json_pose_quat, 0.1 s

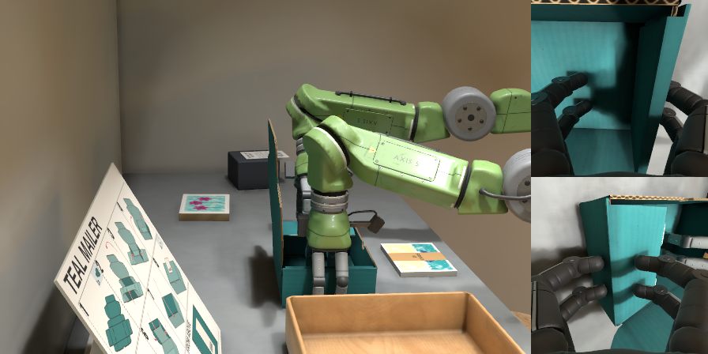R 541 -10 60, -15 54 -83, -22 80 56, 31, tips 19 -23 130, 18 23 130, -18 23 130, -18 -23 131. L 494 173 15, 1 -3 -100, -26 97 -3, 71, tips 18 43 145, 18 -44 145, -18 -42 145, -18 43 145. Base. Camera 353 1311 517, 20 -94 -26, -98 -21 2
{"right": {"position": [0.541, -0.010, 0.060], "rotation": [0.039, 0.128, -0.948, -0.288], "gripper": 0.031, "thumb": [0.019, -0.023, 0.130], "index": [0.018, 0.023, 0.130], "middle": [-0.018, 0.023, 0.130], "ring": [-0.018, -0.023, 0.131]}, "left": {"position": [0.494, 0.173, 0.015], "rotation": [0.004, -0.131, 0.991, -0.016], "gripper": 0.071, "thumb": [0.018, 0.043, 0.145], "index": [0.018, -0.044, 0.145], "middle": [-0.018, -0.042, 0.145], "ring": [-0.018, 0.043, 0.145]}, "base": [0.000, 0.000, 0.000]}

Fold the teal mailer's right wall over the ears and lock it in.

{"right": {"position": [0.544, -0.008, 0.052], "rotation": [-0.007, 0.137, -0.971, -0.197], "index": [0.018, 0.024, 0.131], "middle": [-0.018, 0.023, 0.131]}, "left": {"position": [0.492, 0.174, 0.002], "rotation": [-0.001, -0.134, 0.991, 0.000], "gripper": 0.075, "thumb": [0.018, 0.043, 0.146], "index": [0.018, -0.047, 0.148], "middle": [-0.018, -0.046, 0.146]}}
